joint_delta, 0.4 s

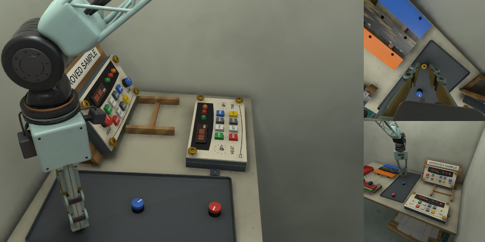R joints -12 56 71 0 53 -21, 973 207 55, 0 0 -100, 56 -83 0, 33. Torso joints 145. Base. Camera 706 673 604, 10 -83 -56, -99 -12 0

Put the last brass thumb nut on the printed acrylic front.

R500512503500485500500 B500500500
